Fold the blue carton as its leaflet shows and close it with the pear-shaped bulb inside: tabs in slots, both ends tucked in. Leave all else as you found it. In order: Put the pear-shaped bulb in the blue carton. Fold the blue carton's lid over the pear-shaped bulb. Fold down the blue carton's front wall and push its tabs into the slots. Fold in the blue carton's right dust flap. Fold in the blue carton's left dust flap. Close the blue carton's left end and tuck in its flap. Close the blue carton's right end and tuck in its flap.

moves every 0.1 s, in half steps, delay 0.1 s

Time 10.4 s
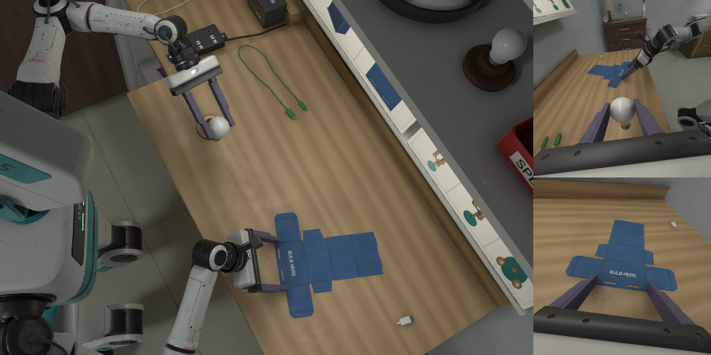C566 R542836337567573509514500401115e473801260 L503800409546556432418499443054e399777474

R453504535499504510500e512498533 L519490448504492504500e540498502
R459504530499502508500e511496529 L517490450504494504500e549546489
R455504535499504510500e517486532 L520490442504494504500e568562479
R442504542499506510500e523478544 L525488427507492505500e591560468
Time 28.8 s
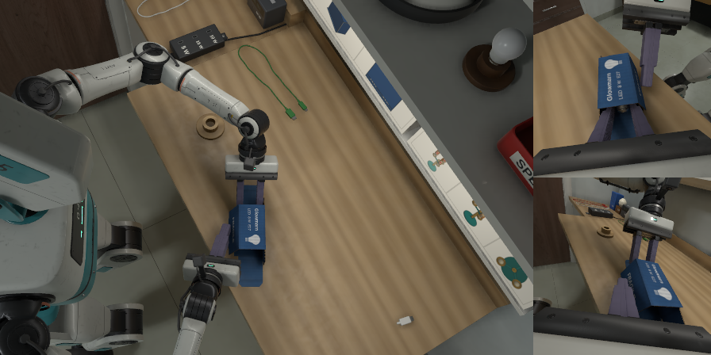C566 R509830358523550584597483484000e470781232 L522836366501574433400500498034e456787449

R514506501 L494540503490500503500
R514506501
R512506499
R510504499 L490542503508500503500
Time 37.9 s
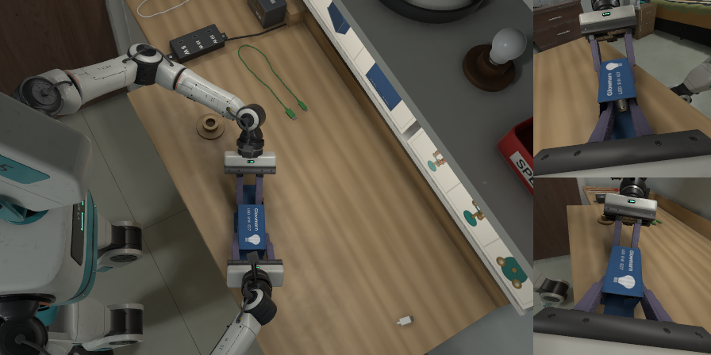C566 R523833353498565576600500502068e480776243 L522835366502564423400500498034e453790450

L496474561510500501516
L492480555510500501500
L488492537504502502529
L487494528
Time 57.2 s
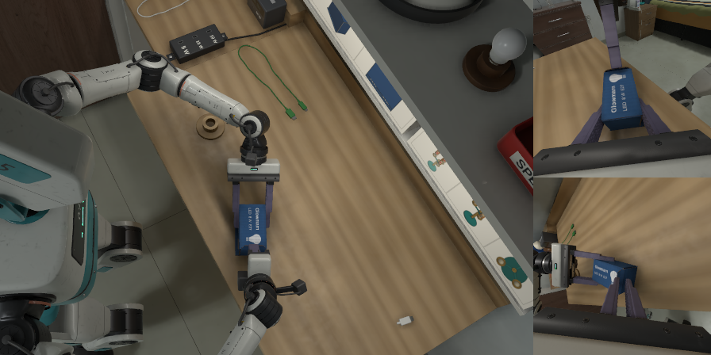C566 R524821340499577564501564423015e481753238 L524832360502565424400501498068e456790446

R499514486
R501514486
R499512488502500500500
R499512494514500501500
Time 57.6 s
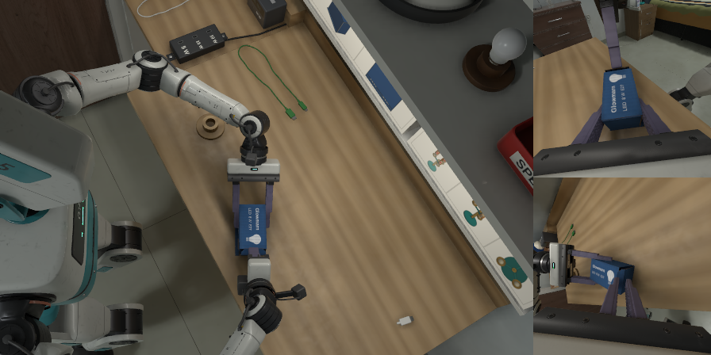C566 R524822338499576565502565424015e480754237 L524832360502565424400501498068e456790446

R498510500528498503500
R498510502536498502500
R500508502538500502500
R501508506538500502500
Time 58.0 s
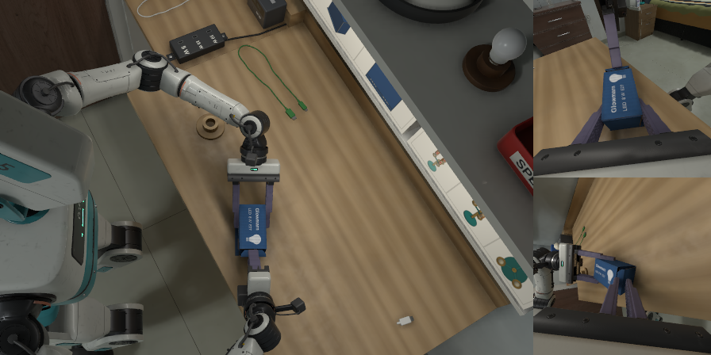C566 R524823338498560580501580440015e474767231 L524832360502565424400501498068e456790446

R501506510534500500500
R501506510522502500500
R499504512
R499504510
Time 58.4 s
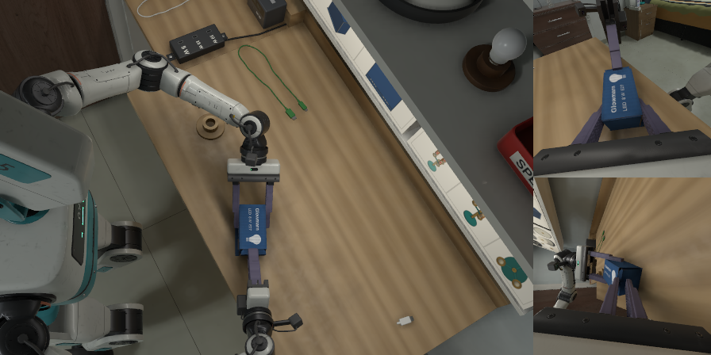C566 R524824340498542591501591458016e471776231 L524832360502565424400501498068e456790446

hold
R500498504
R500494502
R500486502
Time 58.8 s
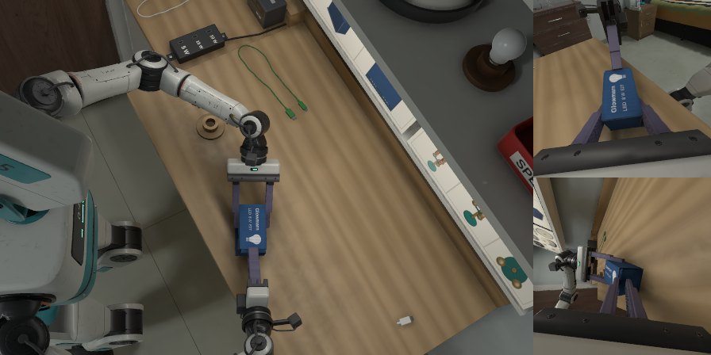C566 R524823341498543590501590457016e471776231 L524832360502565424400501498068e456790446

R500480504
R501480506
R499484510 L498504498502500502500
R499488514
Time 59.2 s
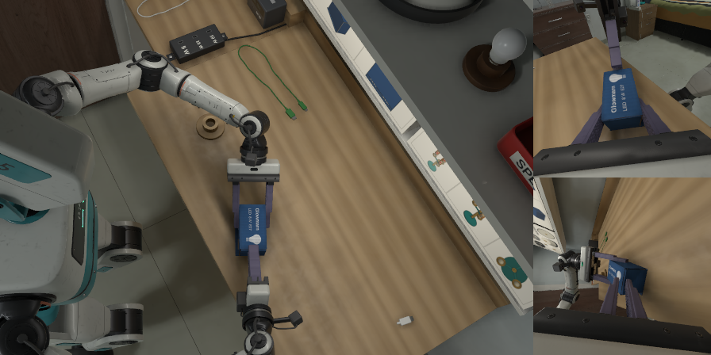C566 R524820342498543590501590457015e472774231 L524832360502565424400501498068e456790446

R501496514
R501498514
R500498516
L497504494
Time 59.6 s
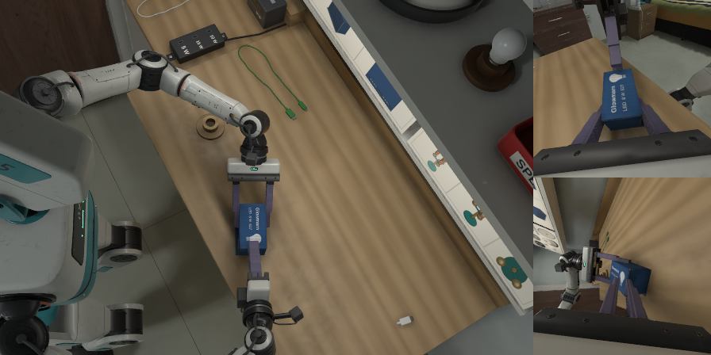C566 R524819344498543590501590457016e473774232 L524832360502565424400500497068e456790447

R499498508
R499494486
R500492466
R503498470
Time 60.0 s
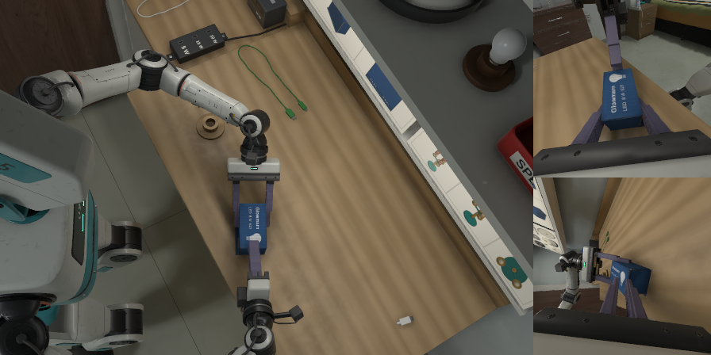C566 R524818342498543590501590457015e471773230 L524832360502566425400500498068e456790446

hold
R500502498
hold
hold
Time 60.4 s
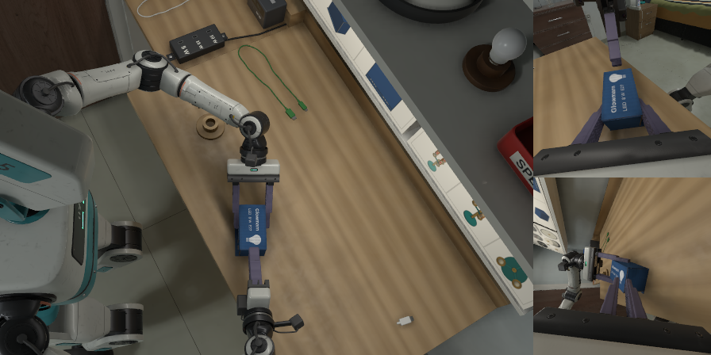C566 R524818339498542591501591458015e470773229 L524832359502566425400501498068e456790446

hold
hold
R502502500
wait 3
R499490490497492488515 L500504500502500502523
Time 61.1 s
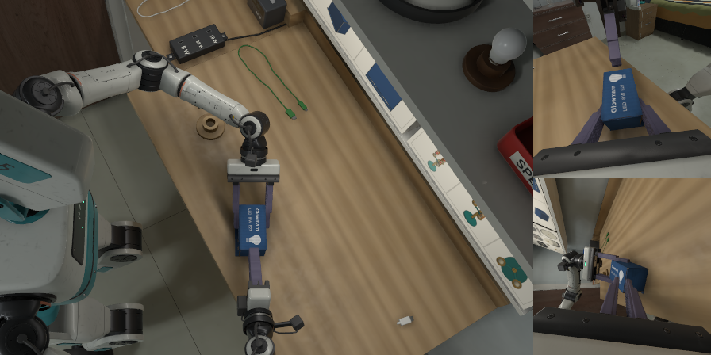C566 R524818339498542591501591458015e470773229 L524832359502566425400501498068e456790446

R498480480494486477530 L500502500
R498478476493484473500
R498478478493484473533
R500478478491484473500 L500500502
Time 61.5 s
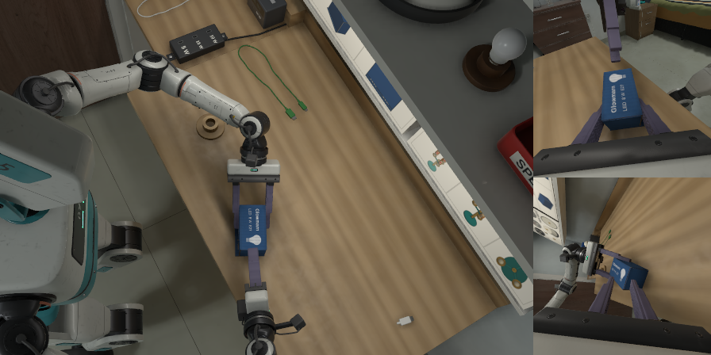C566 R524814335497546589517588455045e470771227 L524832359502566425400500498070e456790446

R500478478491484473515 L499492506
R498478478493484473500 L497470532
R498478478493484473515 L496444561498500498500
R500478478491484473500 L495432571
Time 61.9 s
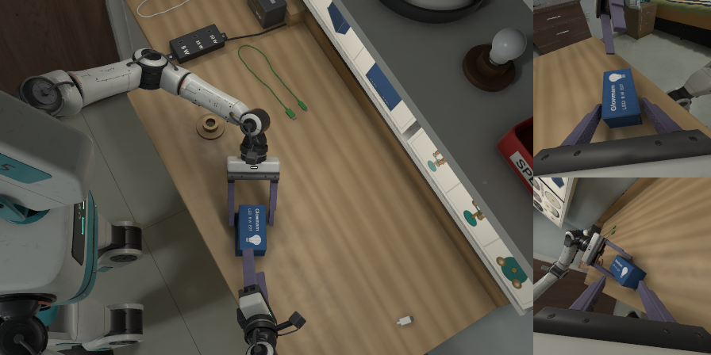C566 R523809330497553585544577453085e468766224 L523828364502566425400500497091e454787451

R500480480492486477500 L493432571498500500500
R499488486497492486500 L493432571
L495436567498502500500
R500500500 L498462540
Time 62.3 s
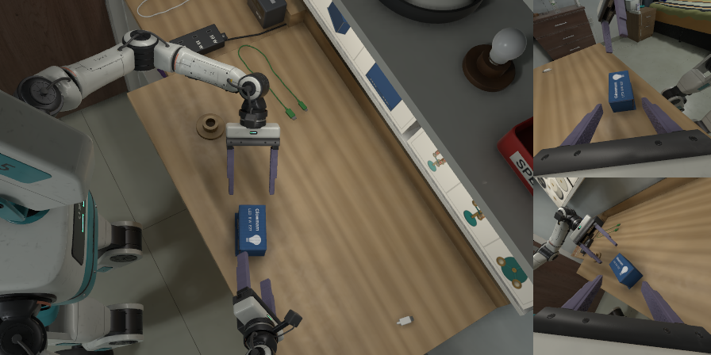C566 R523805326498557582558567454090e466764223 L522813381503565424400501497091e450780458

hold
L500502500
hold
hold
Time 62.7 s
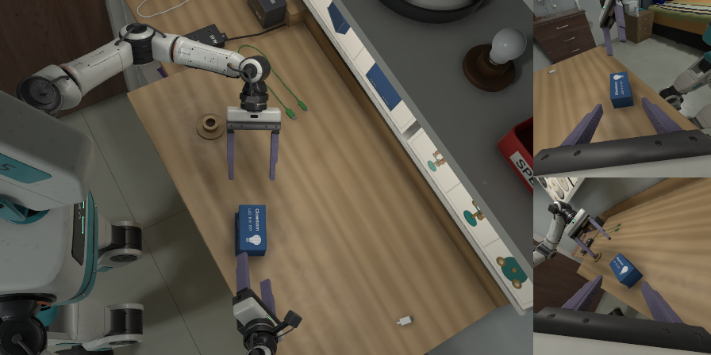C566 R523805326498557582558568454090e467764223 L522809384502565424400501498091e450779458

hold
hold
hold
hold
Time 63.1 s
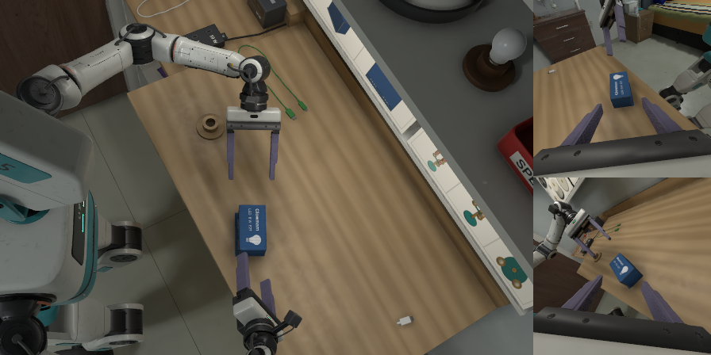C566 R523805326498557582558568454090e467764223 L522810384502565424400501498091e450779458

hold
hold
hold
hold
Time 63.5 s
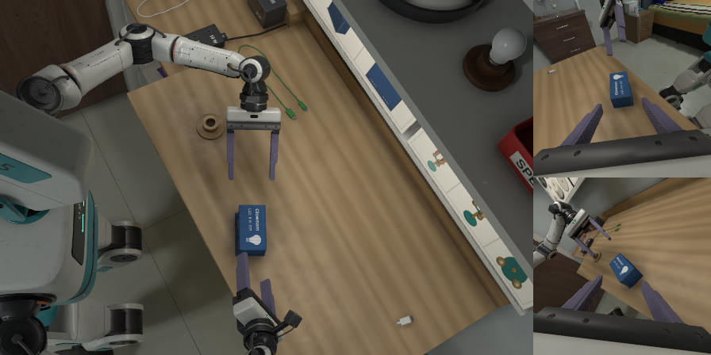C566 R523805326498557582558568454090e467764223 L522810384502565424400501498091e450779458

done
